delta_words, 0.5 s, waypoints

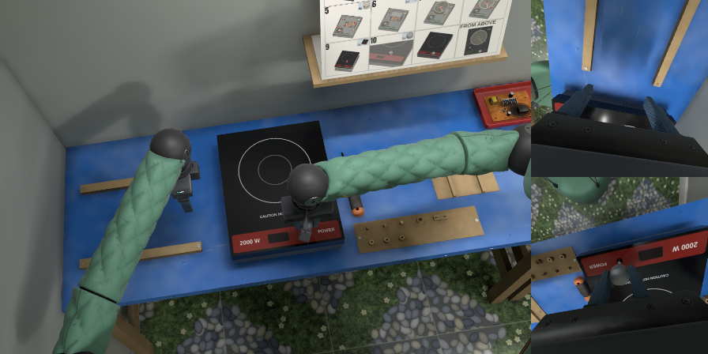R 39 1274 534, 0 100 0, -99 0 -14, 31. L -255 1263 624, 0 100 0, -14 0 99, 90. Base. Camera 1415, -4 89 46, 100 5 0

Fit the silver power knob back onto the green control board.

R down 11 tipaway 0 close 31 L right 1 B500500500
